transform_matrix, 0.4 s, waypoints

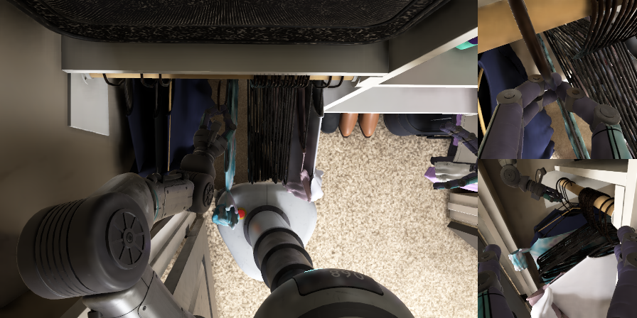R 290 -201 1062, 21 97 -7, 97 -22 -11, 83, tips 0 -50 96, 8 49 97, -8 49 97. L 368 160 990, 78 -28 -57, -42 -90 -13, 0, tips 0 4 95, 8 -3 96, -8 -4 97. Camera 289 145 1604, -1 -2 -100, 0 -100 2
right matrix: 0.127 0.969 0.213 0.290 0.043 -0.220 0.975 -0.201 0.991 -0.114 -0.070 1.062; gripper: 0.083; thumb: 0.000 -0.050 0.096; index: 0.008 0.049 0.097; middle: -0.008 0.049 0.097
left matrix: 0.473 -0.419 0.776 0.368 -0.336 -0.899 -0.281 0.160 0.815 -0.127 -0.565 0.990; gripper: 0.000; thumb: 0.000 0.004 0.095; index: 0.008 -0.003 0.096; middle: -0.008 -0.004 0.097

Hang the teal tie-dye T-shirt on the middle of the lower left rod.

right matrix: 0.127 0.969 0.213 0.290 0.043 -0.220 0.975 -0.201 0.991 -0.114 -0.070 1.063
left matrix: 0.457 -0.420 0.784 0.383 -0.338 -0.897 -0.284 0.156 0.823 -0.135 -0.552 0.993; thumb: 0.000 -0.009 0.088; index: 0.008 0.007 0.090; middle: -0.008 0.009 0.089
